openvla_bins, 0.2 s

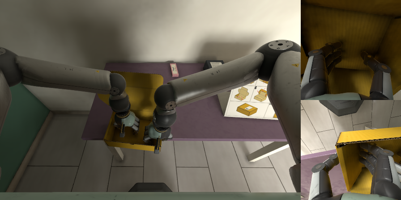R 30 177 633, -7 55 83, -99 -12 0, 42, tips 0 -31 145, 23 31 146, 0 29 146, -23 29 146. L -114 146 695, 1 61 79, -100 -5 5, 48, tips 0 34 145, 23 -32 147, 0 -32 146, -23 -32 146. Base. Head 0 52. Camera 658, 0 -61 -79

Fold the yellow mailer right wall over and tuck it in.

128 134 136 122 138 122 52 128 130 128 128 127 128 128 126 128 128 127 128 128 128 128 128 128 128 97 128 128 128 128 128 128 128 128 128 128 128 128 128 128 128 128 128
